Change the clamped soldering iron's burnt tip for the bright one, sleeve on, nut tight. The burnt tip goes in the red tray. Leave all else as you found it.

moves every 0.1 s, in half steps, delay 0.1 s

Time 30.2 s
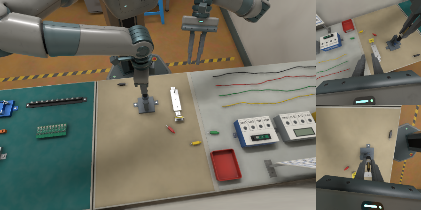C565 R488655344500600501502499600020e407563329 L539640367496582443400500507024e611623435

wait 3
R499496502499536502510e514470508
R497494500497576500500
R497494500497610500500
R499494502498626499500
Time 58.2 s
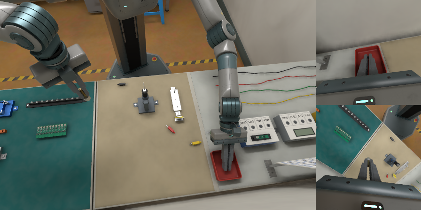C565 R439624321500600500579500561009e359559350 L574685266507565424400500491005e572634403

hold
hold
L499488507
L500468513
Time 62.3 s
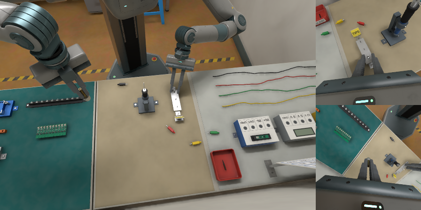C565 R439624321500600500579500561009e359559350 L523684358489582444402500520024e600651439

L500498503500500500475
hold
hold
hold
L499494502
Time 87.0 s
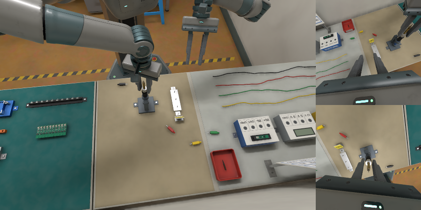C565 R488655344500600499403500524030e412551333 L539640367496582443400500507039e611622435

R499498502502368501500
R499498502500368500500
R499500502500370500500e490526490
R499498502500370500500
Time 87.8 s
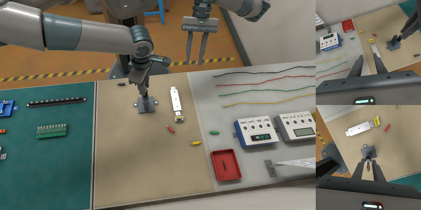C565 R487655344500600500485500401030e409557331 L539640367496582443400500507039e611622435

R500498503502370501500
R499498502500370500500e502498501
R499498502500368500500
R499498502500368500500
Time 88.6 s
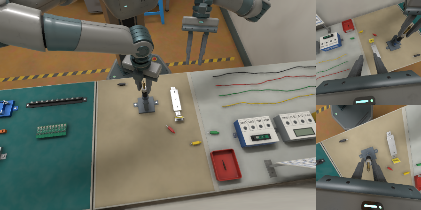C565 R487655344500600500596500473030e409557331 L539640367496582443400500507039e611622435

R500498503500368500500
R499498502500370500500e504496501
R499498502500370500500
R500498503500370500500
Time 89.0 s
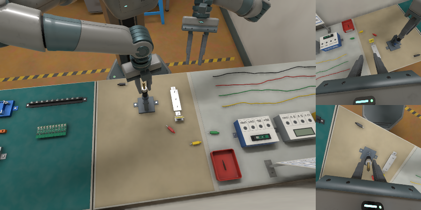C565 R487655344500600500588500548030e409557331 L539640367496582443400500507039e611622435

R500498503500368500500e499518494
R499498502500376500500
R499498502500412500500
hold
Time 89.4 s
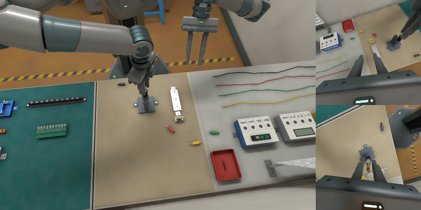C565 R487655344500600500531500595030e409559330 L539640367496582443400500507039e611622435

R500498503499484502500
hold
hold
hold
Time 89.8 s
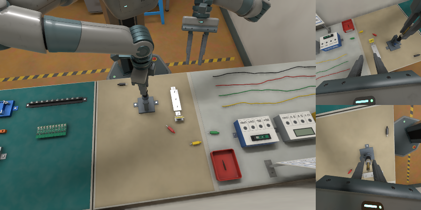C565 R488655344500600500519500598030e409559330 L539640367496582443400500507039e611622435

R499498502500534500470e501502498
R499498502500570500500
R499498502498604499500e503490502
R499498502498620499500
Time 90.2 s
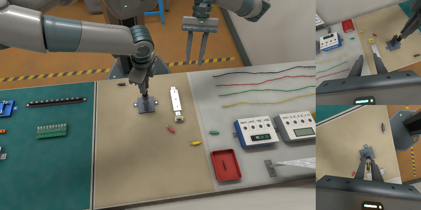C565 R487655344499600500542500591020e409559330 L539640367496582443400500507039e611622435

R499498502498628499500
R499498502500630500500e511482506
R499498502500630500500
R499500502500630500500
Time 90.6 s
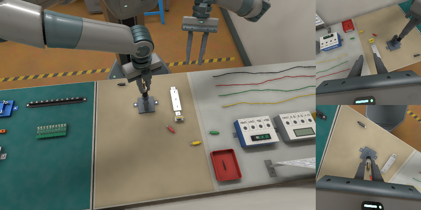C565 R488655344500600500593500538020e410555332 L539640367496582443400500507039e611622435

R499500502498630499500e509480507
R499500502498632499500
R499500502498632499500
R499500502500632500500e511484506
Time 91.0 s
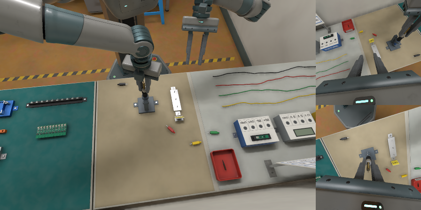C565 R488655344500600500593500462020e412551333 L539640367496582443400500507039e611622435

R499500502500630500500e506494502
R499500502498630499500e503502500
R499500502498630499500e501504498
R499500502498632499500e504506498
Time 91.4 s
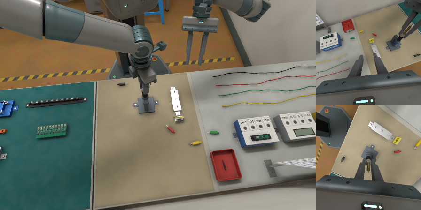C565 R488655344500600500540500408020e413548334 L539640367496582443400500507039e611622435

R499500502500632500500e502504497
R499500502500632500500e504504498
R499500502500630500500e504504498
R499500502500630500500e504504498
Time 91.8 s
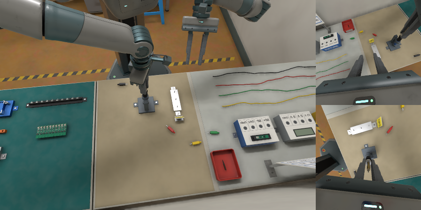C565 R488655344500600500455500411020e413548334 L539640367496582443400500507039e611622435

R499500502499630502500e504504498
R499500502499632502500e504504498
R499500502499632502500e504504498
R499502502499632502500e505504497
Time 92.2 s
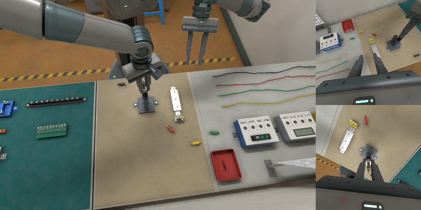C565 R488655344500600500405500468020e413549334 L539640367496582443400500507039e611622435

R499502502499630502500e505504497
R499502502499630502500e505504497
R499502502498630499500e504504498
R499502502498624499500e504504498
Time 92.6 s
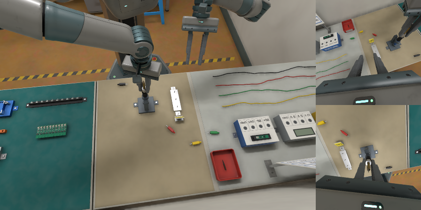C565 R488655344500600500406500534020e413549334 L539640367496582443400500507039e611622435

R499502502500588500500
R499502502500548500500
hold
hold
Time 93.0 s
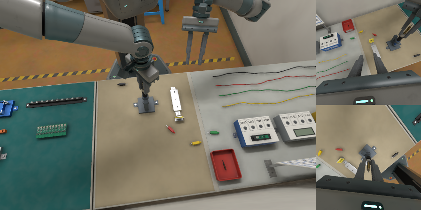C565 R488655344500600500433500575020e413548334 L539640367496582443400500507039e611622435

hold
hold
R499498502500500500500
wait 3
R499500502500464500510
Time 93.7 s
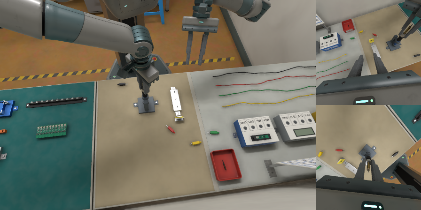C565 R488655344500600500434500575020e413548334 L539640367496582443400500507039e611622435

R499502502500428500500e497520490
R499502502500394500500
R499502502500380500500e493532487
R499502502500372500500
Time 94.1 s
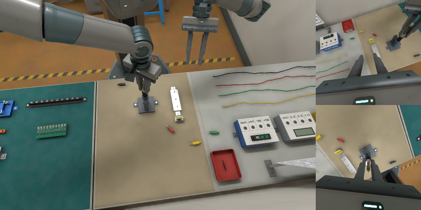C565 R488655344500600500409500541020e412550334 L539640367496582442400500507039e611622435

R499502502500368500500e492530488
R499500502500368500500e496530489
R499496502500368500500
R500496503500368500500e495528491
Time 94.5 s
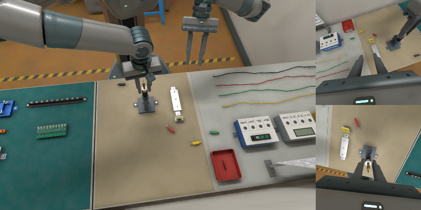C565 R487656344500600500406500466030e410554332 L539640367496582443400500507039e611622435

R499498502500368500500
R500498503500368500500e501510496
R499498502500370500500
R500498503500370500500
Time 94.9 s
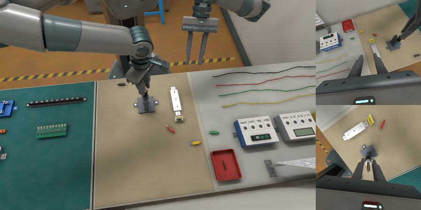C565 R487656344500600500457500410030e409558331 L539640367496582443400500507039e611622435

R499498502500368500500
R499498502500368500500
R499498502500368500500e508492503
R500498503500368500500
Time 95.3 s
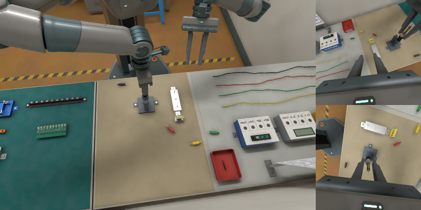C565 R487656344500600500533500406030e409558330 L539640367496582443400500507039e611622435

R500498503500368500500
R499498502500368500500e499518494
R499498502500370500500e506502499
R499498502500370500500
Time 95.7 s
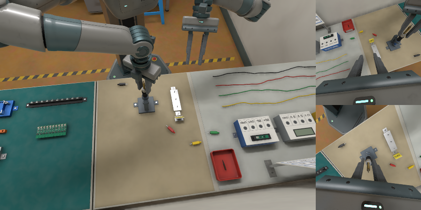C565 R487656344500600500590500457030e409558331 L539640367496582443400500507039e611622435

R500498503499368502500
R500498503499368502500
R499498502500368500500e509498502
R499498502502368501500
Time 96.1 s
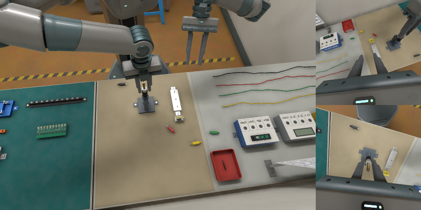C565 R487656344500600500591500542030e409557331 L539640367496582443400500507039e611622435

R499498502500368500500
R499498502500368500500
R499498502500376500500e498520493
R499498502500412500500
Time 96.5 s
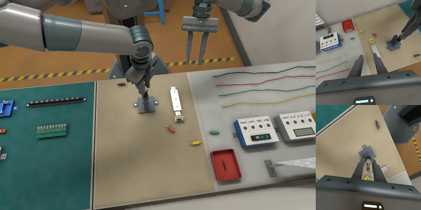C565 R487655344500600500544500590030e409558331 L539640367496582443400500507039e611622435

hold
hold
hold
hold
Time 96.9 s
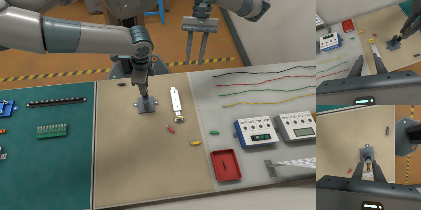C565 R487655344500600500517500599030e408559330 L539640367496582443400500507039e611622435

hold
R499498502500534500470
R499498502500570500500
R500498500499604502500e510488503
R500498500499620502500
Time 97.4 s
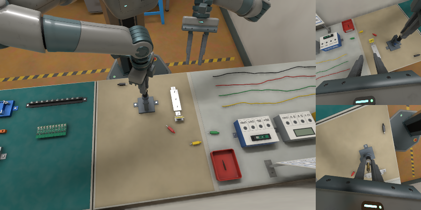C565 R487656344500600500548500588020e409558331 L539640367496582443400500507039e611622435

R500500500500628500500
R500500500498630499500e512482507
R500500500498630499500
R500500500498632499500
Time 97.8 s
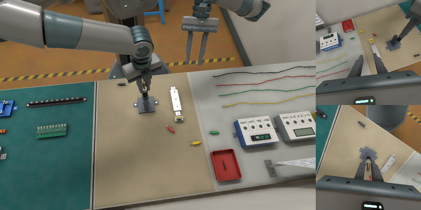C565 R487656344500600500592500540020e410555332 L539640367496582443400500507039e611622435

R500500500500632500500e514478508
R498500499499632502500
R498500499499632502500e512482507
R497500500499632502500e509488505
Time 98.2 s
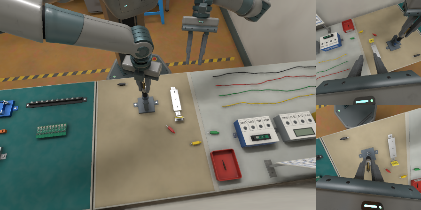C565 R488656344500600500593500464020e412551333 L539640367496582442400500507039e611622435

R497500500497632500500e506496502
R497500500497632500500e506500499
R497500500498632499500e503500500
R497500500498630499500e501502498
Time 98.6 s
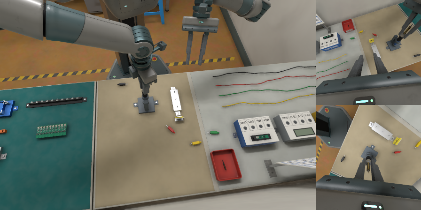C565 R488656344500600500541500409020e413549334 L539640367496582443400500507039e611622435

R497500500500630500500e504504498
R497500500500632500500e504506498
R497500500500632500500e504506498
R499502502500632500500e504506498
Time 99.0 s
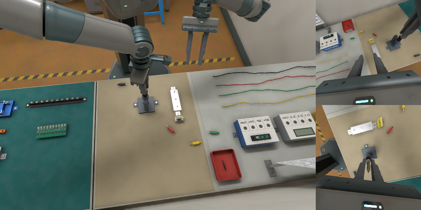C565 R488656344500600500456500410020e413549334 L539640367496582443400500507039e611622435

R498502503500632500500e504506498
R498502503500632500500e507506498
R498502503500632500500e507504498
R498502503500630500500e505506497
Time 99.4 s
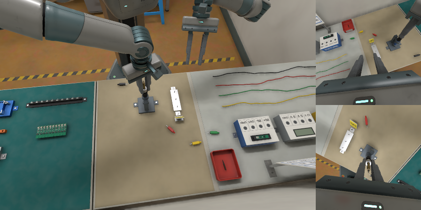C565 R488656344500600500405500468020e413549334 L539640367496582443400500507039e611622435

R498502503500630500500e507506498
R499502502500630500500e505508497
R500502503500632500500e505506497
R500502503500626500500e505506497
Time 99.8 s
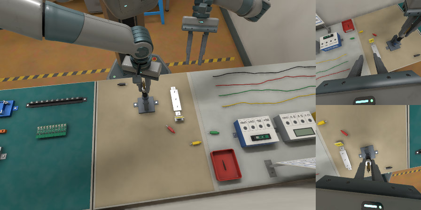C565 R487656344500600500410500543020e413549334 L539640367496582443400500507039e611622435

R500502503500588500500
R500502503500546500500
hold
hold
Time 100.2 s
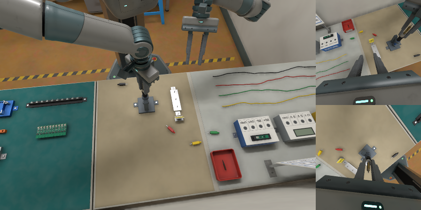C565 R487656344500600500433500574020e413549334 L539640367496582443400500507039e611622435

hold
hold
R499498502500500500500
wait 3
R500500503500464500510
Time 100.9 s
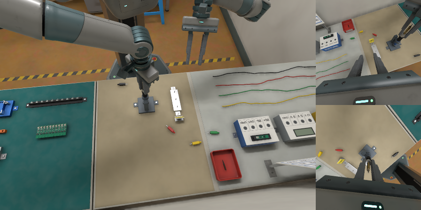C565 R487656344500600500434500575020e413548334 L539640367496582443400500507039e611622435

R500502503500428500500e499518492
R500502503500394500500
R500500503500380500500e494530488
R500498503500372500500
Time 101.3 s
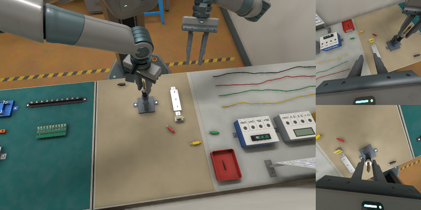C565 R488656344500600500409500540030e412550333 L539640367496582443400500507039e611622435

R499498502500370500500e492530488
R499498502500368500500
R499498502500368500500e496530489
R500498503500368500500
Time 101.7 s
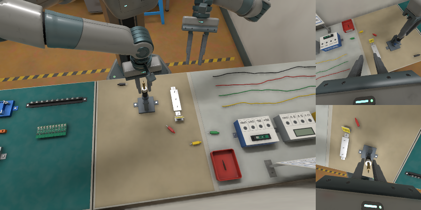C565 R487656344500600500406500465030e411554332 L539640367496582443400500507039e611622435

R499498502500368500500e495528491
R499498502500368500500e500508497
R499500502500368500500
R499498502500366500500
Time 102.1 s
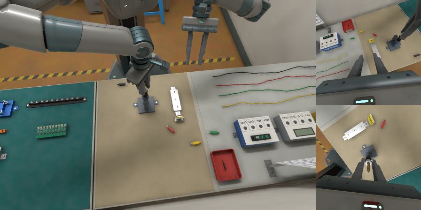C565 R487656344500600500458500409030e409558331 L539640367496582443400500507039e611622435

R500498503500366500500
R499498502500368500500
R499498502500368500500e506494502
R499498502500368500500
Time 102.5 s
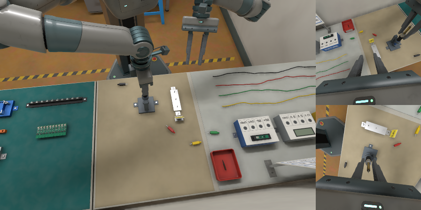C565 R487656344500600500544500410030e409558330 L539640367496582443400500507039e611622435

R500496503500368500500
R500498503502368501500e502516494
R500498500502368501500e506500499
R500500500500368500500
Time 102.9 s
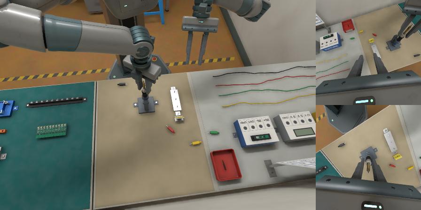C565 R488656344500600500591500458030e409558331 L539640367496582443400500507039e611622435

R499498502500368500500
R499498504500368500500
R499498502500368500500e506502499
R499498502500368500500
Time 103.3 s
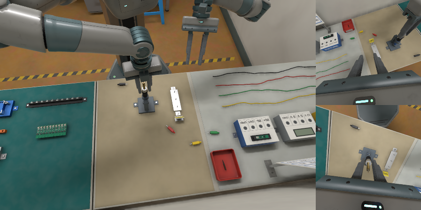C565 R488656344500600500594500535030e409558331 L539640367496582443400500507039e611622435

R499498502500368500500
R500498503500368500500
R500498503500374500500
R499498502500410500500
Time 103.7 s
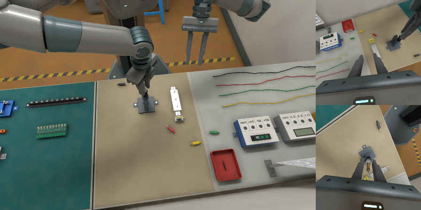C565 R488656344500600500542500591030e409558330 L539640367496582443400500507039e611622435

R499498502
hold
hold
hold
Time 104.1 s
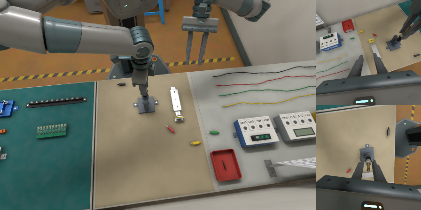C565 R487656344500600500513500599030e409559330 L539640367496582443400500507039e611622435

hold
R500498503498534499470
R500498503498570499500e506494502
R499498502500604500500
R499498502500620500500e509488505
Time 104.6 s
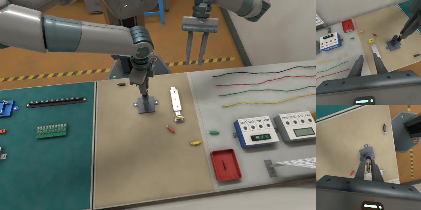C565 R488656344500600500537500593020e409558330 L539640367496582443400500507039e611622435

R499498502500628500500
R499498502500632500500e511482506
R499498502500632500500
R499498502499632502500e513480506
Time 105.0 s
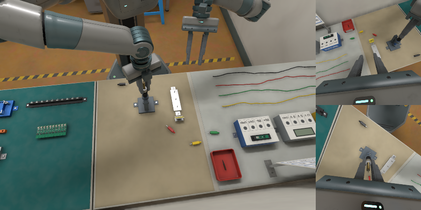C565 R488656344500600500591500542020e410555332 L539640367496582443400500507039e611622435

R499498502499632502500
R499498502500634500500
R499498502500634500500e515480510
R499498502499632502500e509490505
